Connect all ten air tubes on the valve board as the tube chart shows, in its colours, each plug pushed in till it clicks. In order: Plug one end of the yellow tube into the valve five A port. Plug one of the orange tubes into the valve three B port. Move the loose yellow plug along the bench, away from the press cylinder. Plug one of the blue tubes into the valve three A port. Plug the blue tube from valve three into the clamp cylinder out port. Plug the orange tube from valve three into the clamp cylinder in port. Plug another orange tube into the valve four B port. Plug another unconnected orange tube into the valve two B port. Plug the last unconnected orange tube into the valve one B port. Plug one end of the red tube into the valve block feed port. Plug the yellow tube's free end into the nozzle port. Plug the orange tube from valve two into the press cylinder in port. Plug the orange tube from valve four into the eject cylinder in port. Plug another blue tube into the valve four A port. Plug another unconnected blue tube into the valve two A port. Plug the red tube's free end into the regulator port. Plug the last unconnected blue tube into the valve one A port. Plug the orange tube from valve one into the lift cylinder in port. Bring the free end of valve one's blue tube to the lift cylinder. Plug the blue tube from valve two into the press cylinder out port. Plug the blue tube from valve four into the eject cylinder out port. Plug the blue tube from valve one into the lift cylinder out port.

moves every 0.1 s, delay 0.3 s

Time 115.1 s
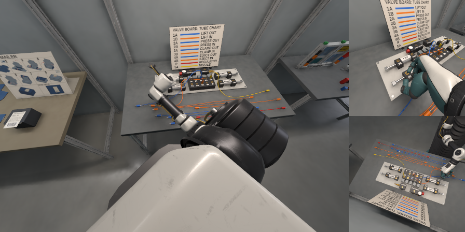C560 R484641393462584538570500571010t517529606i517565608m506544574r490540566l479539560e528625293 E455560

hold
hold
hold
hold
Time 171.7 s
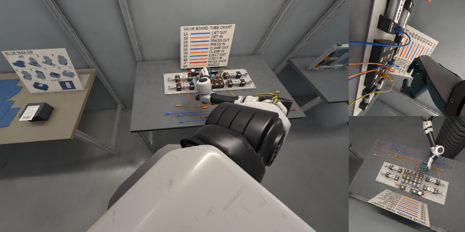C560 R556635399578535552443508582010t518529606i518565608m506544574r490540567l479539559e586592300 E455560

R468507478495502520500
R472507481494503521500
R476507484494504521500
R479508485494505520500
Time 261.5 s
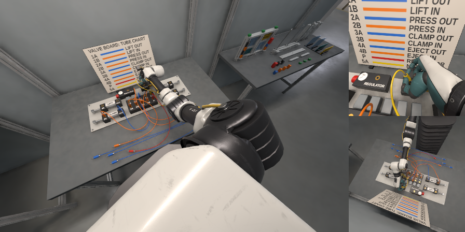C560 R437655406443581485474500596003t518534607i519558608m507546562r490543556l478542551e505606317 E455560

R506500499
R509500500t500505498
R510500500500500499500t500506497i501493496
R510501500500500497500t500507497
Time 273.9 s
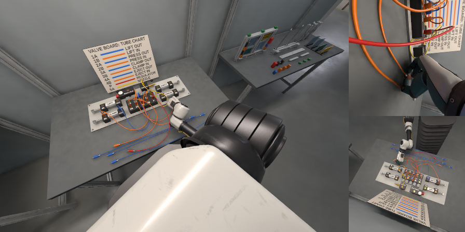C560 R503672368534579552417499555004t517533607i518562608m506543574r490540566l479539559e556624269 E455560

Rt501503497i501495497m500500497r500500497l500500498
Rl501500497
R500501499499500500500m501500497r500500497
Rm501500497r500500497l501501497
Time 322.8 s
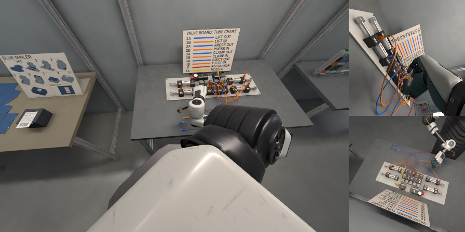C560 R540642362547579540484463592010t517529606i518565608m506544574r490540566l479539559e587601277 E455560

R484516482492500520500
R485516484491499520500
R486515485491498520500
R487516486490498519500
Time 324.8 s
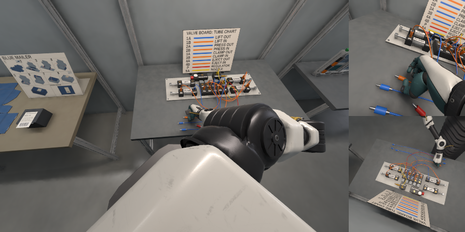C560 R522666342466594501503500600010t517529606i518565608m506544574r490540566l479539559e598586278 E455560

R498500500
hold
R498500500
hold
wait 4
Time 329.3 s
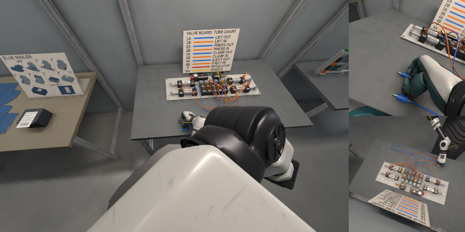C560 R511672334466594499494499600002t517534607i518559608m506544574r490540565l479539559e584605256 E455560

Rt501504498i501497498m500500497r500500497
Rm501500497r500500497l501501498
Rt500503499i500497499m501500497r500500497l500500498
Rm500500497l500500498
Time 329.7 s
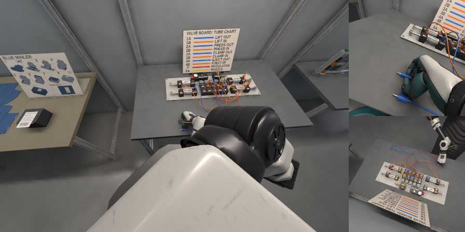C560 R511673334466594499494499600002t518534606i519558607m506544572r490540563l479539557e584605256 E455560

R499501499m500500497r500501498l500500498
Rm500500497r500501498l500501498
R499499499t500504499i501495499
R499493500t500508497i501492496r500501499l500501499
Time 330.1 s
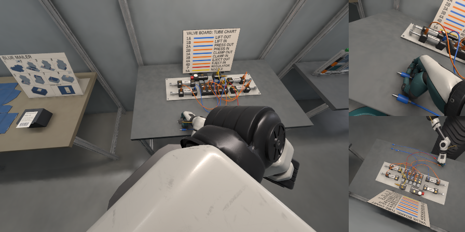C560 R511673334466594498494500600001t518534605i519558607m506544568r490540560l479539555e584605256 E455560

R496487501t501511495i502489494m500501499l500501499
R486487505t501510496i502490495m500501498r500501499
R477493509t500506498i501493497m500501498r499501498l500501498
R479503508t500505498i501494497
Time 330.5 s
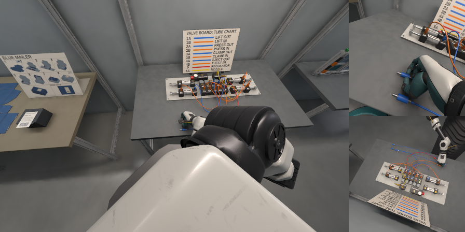C560 R511671334466594498494500600001t518534606i518558608m507544565r490541558l478541553e585604257 E455560

R489511504m500500499r499501499
R497511500r500501499
hold
hold
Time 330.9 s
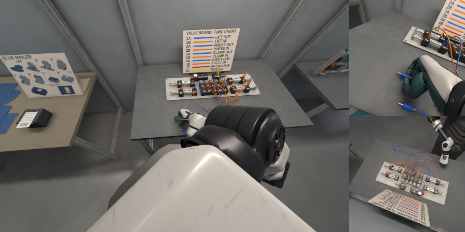C560 R505670337466594498494500600001t517534606i518557608m507545563r490542556l478542551e578611256 E455560

hold
R499500500
R500499498t500503499i500497499
R500498496t500500501i500499500
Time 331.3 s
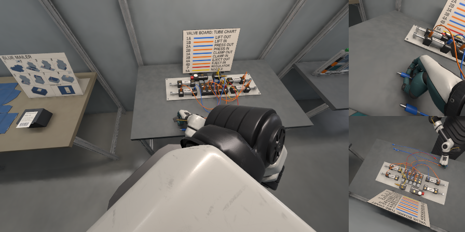C560 R505672337466594498494500600002t517534606i518557608m507545563r490543556l478542551e577612256 E455560

R500499495t500498500i500502500
R499502496t500496500i500504500
R499504498t500494501i499507499m500499503r500499502l500499501
Rt500495500m500499507r500497503l501497503
Rt500497500m500498507r500498506l500499504
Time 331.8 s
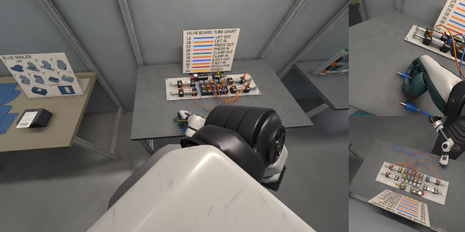C560 R505672335466594498494500600004t517533607i518559608m507545563r490543556l478542551e577611254 E455560

Ri500501500m500500506r500499504l501499503
Rm500500505r500500507l501499506
Rt500502500i500498500r500500504
Rt500504499i501496499m500500499r500501500l500500501
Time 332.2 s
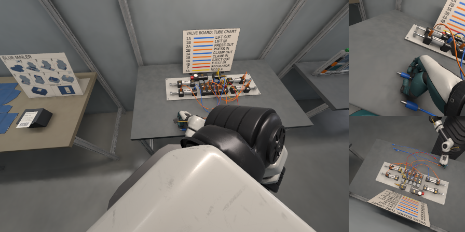C560 R505673335466594498494500600009t518529606i518565607m507543570r490540560l478540554e577612254 E455560

Ri501495499m500500497r500500497l501500497
Rt500504499m500500497r500500497
Rm500500497r500500497l501501498
Rt500502500i500499500m500500497r500500497l500501498
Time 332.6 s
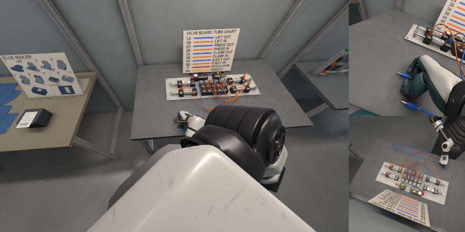C560 R505673335466594498494500600006t518531605i518562607m507543572r490541564l479539558e577612254 E455560

Rm500500497l500501498
Rt500500501m500500497r500501498
Rm500501499r500501499l500501500
R499499500r500501500
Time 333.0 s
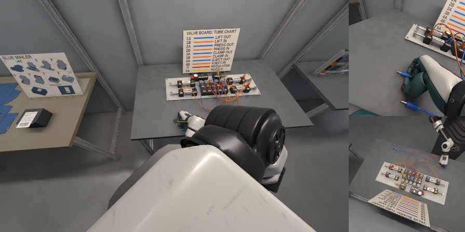C560 R505673335466594498494500600003t518534605i519560606m507543568r490540560l479540554e577612254 E455560

R499498500t500501500i500498500m500500501r500500501l500500501
Rm500500501
R498498500
hold
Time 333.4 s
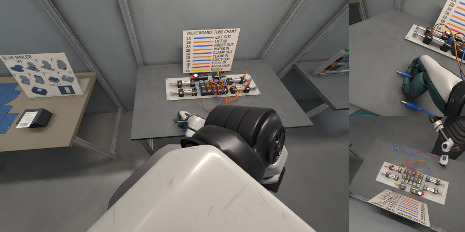C560 R505673335466594498494500600003t518534605i518560606m507544567r490541559l479541554e577611254 E455560

Rt500502500m500500501
hold
hold
hold
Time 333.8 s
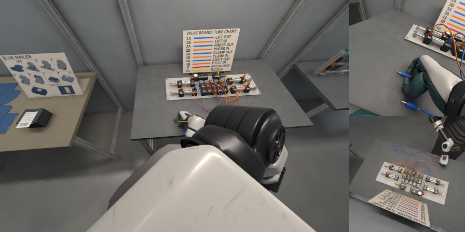C560 R505673335466594498494500600003t518534605i518560607m507544567r490541560l479540554e577611254 E455560

R499492500502499499500t500504498i501496498
R499484500504497498500t500506497i501494497m500500498r500501499l500501499
R499473500507494496500m500500497r500501498l500501498
R499468500509492494500t501506497i501494498r500501497
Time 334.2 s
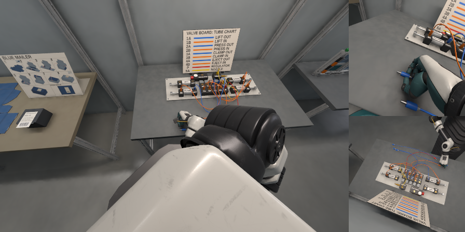C560 R505673335466594498494500600002t518534606i518560607m507544568r490541560l479540554e577611254 E455560

R501464502511491491500m500500497l500501498
R505465504512491488500m500501498r499501498
R510470507512491485500m500501498
R514478509511493483500t501507497i501493497
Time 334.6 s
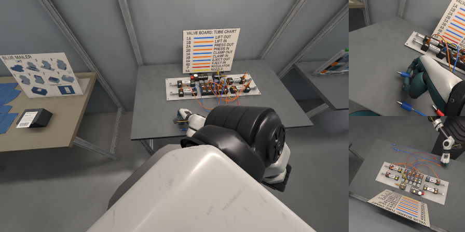C560 R506663335471596505486491599001t518535605i518559607m507544565r490542558l478541552e582607255 E455560

R518483512510495481500t501508496i502492496
R520486513510497480500t501506497i501494497l500500499
R522489513509498480500
R523491514509500480500t501508496i501493496
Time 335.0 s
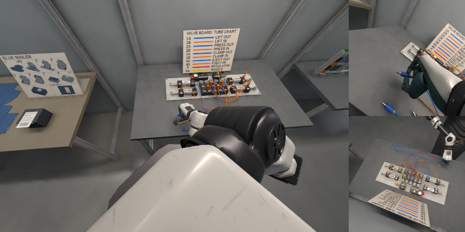C560 R511653339490598517472480594001t518535605i518559607m507545563r490543556l478542551e588602261 E455560

R525493515508502480500t501506497i501494497
R527493516508503480500t501507497
R528493517508505480500t500506497
R529493518507506480500
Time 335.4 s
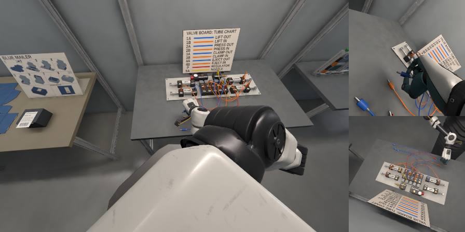C560 R521649345515595529465478591001t518535605i519558607m507545563r490543556l478542551e590599267 E455560

R528493519507508481500t501507497
R528492520506510481500t501506497
R527491519506512482500t501508496i501493496
R527490519506514483500t501509496i501492496
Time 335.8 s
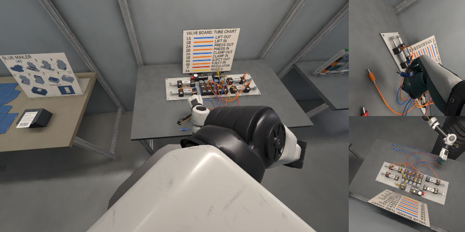C560 R534646351541584535465479591001t518535605i519558607m507545563r490543556l478542551e591598272 E455560

R525489519505515485500t501511495i501490495
R524489520505516486500t501512494i502489494
R522489520504516487500t502513493i503488493
R521489520504517487500t502514492i503487492
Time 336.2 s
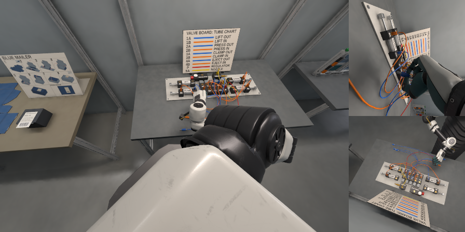C560 R546642359564569533475478594001t518535605i518558607m507545563r490543556l478542551e586603276 E455560

R518489520503518488500t502515492i501486492
R517489522503519489500
R515489525502520491500
R514490528502521492500t503513493i501488494
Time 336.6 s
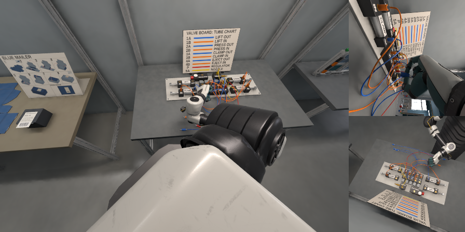C560 R556638366581556520493476597001t517536605i521558607m507545563r490543556l478542551e579608283 E455560

R510490532500521494500t503514492i501487493
R507491537499520496500t503515491
R503492543497518499500i499486492
R501494547496516501500t502515492i503487492
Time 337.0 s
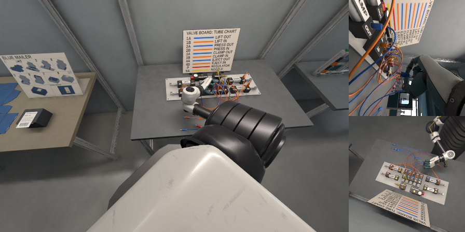C560 R563634375589546498516473595001t517536606i523558607m507545563r490543556l478542551e566613295 E455560

R497496552495511506500
R494499556495505510500
R491508555495498513500
R490519551495491515500
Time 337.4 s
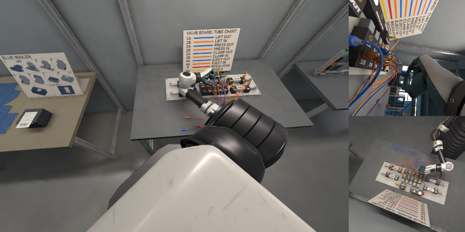C560 R565632391586544474539478589001t518536606i518558607m507545563r490543556l478542551e547611312 E455560

R492531537495488515500
R496538523496488513500
R499537510497489509500
R499529505498491507500
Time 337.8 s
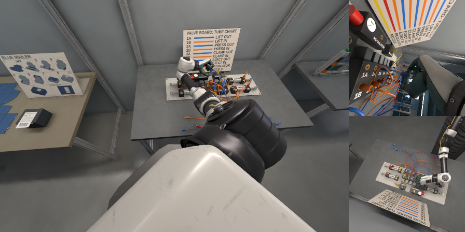C560 R562637411578555471539492592000t518536606i518558607m507545563r490543556l478542551e532602325 E455560

R499517501500494504500
Rt502514492
R500500499501499501500t501513493i502488493
R500497499t501508496i502492496m500500499r500501499
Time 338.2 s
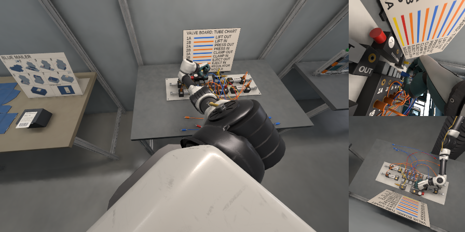C560 R561651416574563478528500596000t518536606i518558607m507545563r490543556l478542551e530602326 E455560

Rt500506497i501494497
hold
Rt501507497
hold
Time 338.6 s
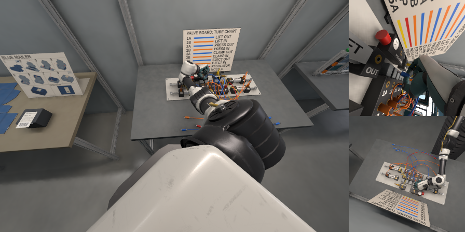C560 R561652416574564479527500596001t518536606i518558607m507545562r490543556l478542550e531602325 E455560

R501497497
R501496497
hold
hold
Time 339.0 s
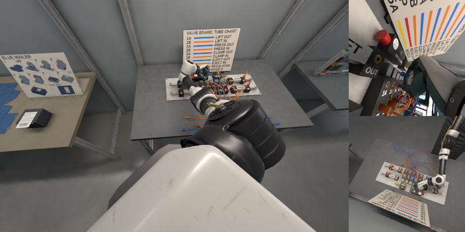C560 R561652416574564479527500596001t518535606i518558608m507545562r490544555l478542550e531603325 E455560

R500498498
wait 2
R501498494
R503498488
R506499483
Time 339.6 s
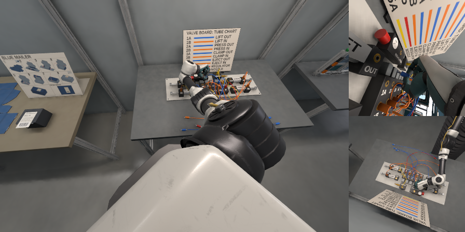C560 R561651416574564479527500596001t518535606i518558608m507545562r490544555l478542550e532603325 E455560

R509500481
R513500483
R516499487
R515499491
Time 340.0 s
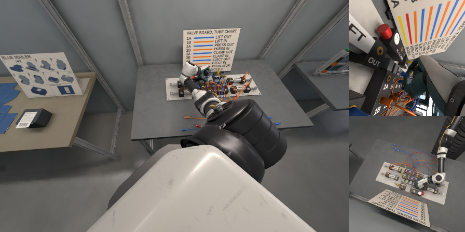C560 R563652411574564480527500596001t518535606i518558608m507545562r490544555l478542550e539607320 E455560

R512498493
hold
R499496498
hold
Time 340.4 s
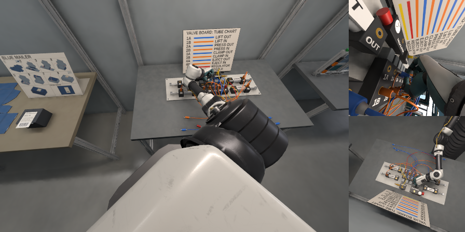C560 R569652408574564480527500596001t518535606i518558608m507545562r490544555l478542550e546608317 E455560

hold
hold
hold
hold
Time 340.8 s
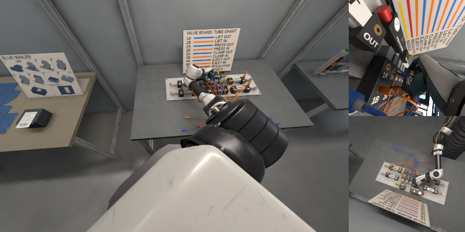C560 R569652407574564479527500596001t518535606i518558608m507545562r490544555l478542550e546608317 E455560

R501500499
R502502499t500506497i501494497
R501504499i501495497
R499504499t500505498i501495498
R497503498
R496502498i501495498
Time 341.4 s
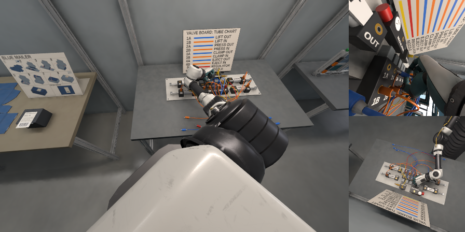C560 R569653407574564479527500596001t518535606i518559608m507545562r490544555l478542550e546608317 E455560

R494501499m500500501
R493499501
R491499502
R491501502i501494497
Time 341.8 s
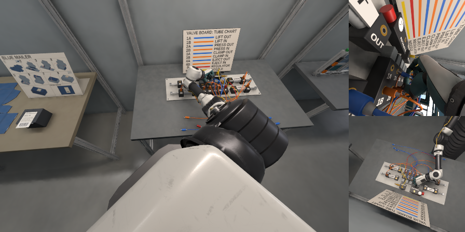C560 R568655408574564479527500596001t517535606i518559608m507545562r490544555l478542550e544608317 E455560

R494503501t501507497i501493497
R497504499i501492496
Rt502509496
R500502498t502510496i502491495
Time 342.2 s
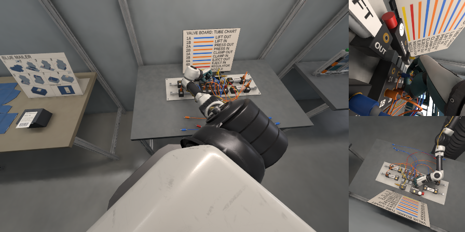C560 R565655409574564479527500596001t517535606i518559608m507545563r490544555l478542550e541608318 E455560

Rt502510495i502490494
hold
hold
R500501497t503515492i503485491r500499501l501500501
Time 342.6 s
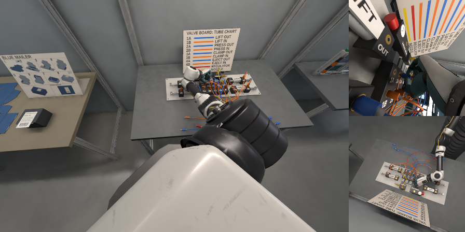C560 R565656409574564480527500596001t516535606i518559608m507545563r490544555l478542550e540608318 E455560

R500501496t504520488i504481487
R500504496
R500507496
R499511496t504520487
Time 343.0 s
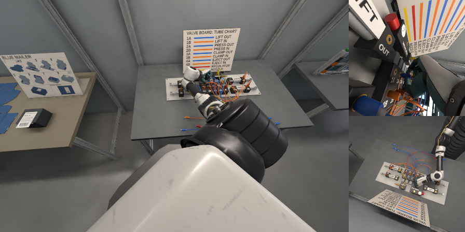C560 R565656409574564480527499596001t517536606i519559608m507545563r490543556l478542551e541608318 E455560

R499513495i504480487r500501499
R500514495
R500515495
R500513495
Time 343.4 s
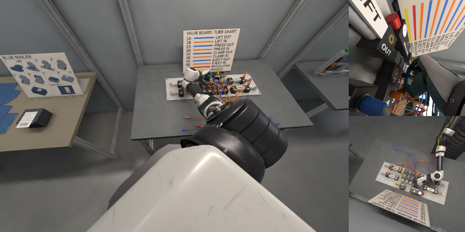C560 R565657409574564480527499596001t515536605i518560608m507545563r490543556l478542551e540608319 E455560

R500515495
R500514495
hold
hold
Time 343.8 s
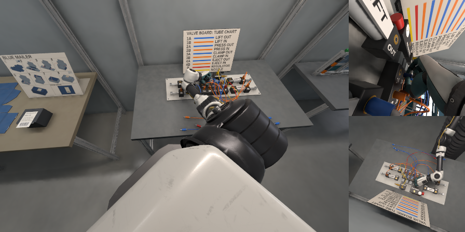C560 R565659409574564481527498596001t515537604i518560608m507545563r490544556l478542551e539609319 E455560

hold
R500503497t505517491i504481488r500499501
R500497498t504508497i502490494m500499505r500498504l500499501
R500495498t503497502i500501498m500498508r500497507l501499504
R499494498t502493502i499505500m500500506r500498508l501498505
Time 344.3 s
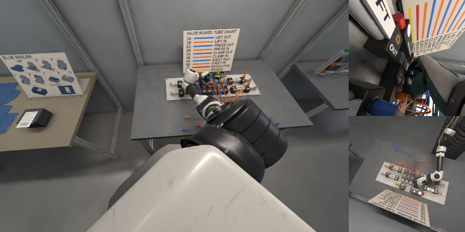C560 R565660409574564480527498596000t515537605i518560608m507545563r490543556l478542551e539609319 E455560

R497493497t501492502i499506500m500500504r500499507l500499504
R495491497m500500503r500500506
R492487496500499500500t500498500i500501500m499500504l500500502
R490484496500498502500
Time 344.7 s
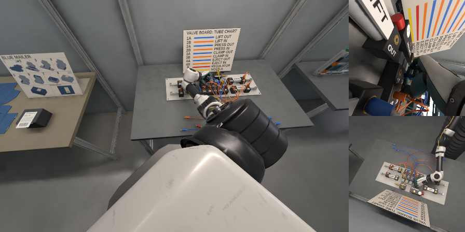C560 R564658408574564479527500596008t517531607i518564608m507544570r490540564l479540556e540609317 E455560

R492480492501495504500m500500502r500500499l500500502
R494478487501492505500
R499483479501490506500
R502491474501490507500r500500499l501499501
